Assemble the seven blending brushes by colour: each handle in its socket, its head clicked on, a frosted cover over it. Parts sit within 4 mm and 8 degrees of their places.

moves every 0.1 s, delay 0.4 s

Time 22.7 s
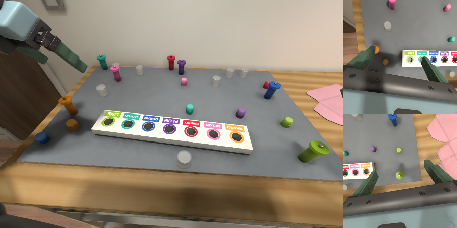C545 R593540303500588547600500501099e638532230 L437540330516588545594500466096e370532278 E510546

R499513534 L538510538504503498500
R500512534501498500500 L538510538504503498500e530501522
R500512534501498500500 L539510538505503498500
R499513533501498500500 L539510538505503498500
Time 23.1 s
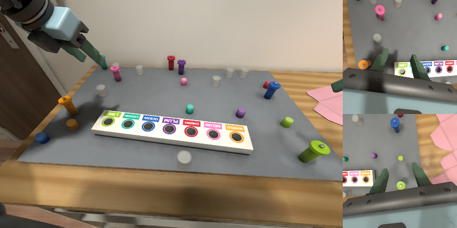C545 R593545315498588547600500503055e635535238 L452544344520586548592499462048e381534289 E510546

R499514533501498500500 L538511538505503498500
R499514533501498500500 L538511538505503498500
R499514533501498500500 L538511538504503498500
R499515533501498501500 L538511538504503498500
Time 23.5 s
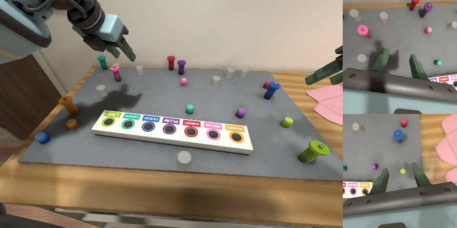C545 R593551330497588548600500507055e630537247 L468549361525582551591499458048e395536299 E510546

R500516532501498500500 L538511538505503498500
R500517531501498500500e487503515 L538512538505503498500
R500519526502498500500 L537513537504503498500
R500519520 L536515536504502498500
